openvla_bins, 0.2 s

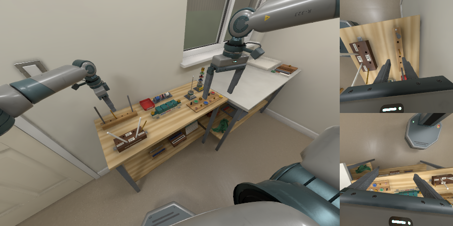R 224 -92 529, 0 72 70, -95 23 -24, 128. L -361 -36 712, 11 65 75, -58 -58 58, 42. Camera 627, 0 -71 -70

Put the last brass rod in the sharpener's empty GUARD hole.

128 128 128 128 128 128 255 120 142 145 130 131 126 84
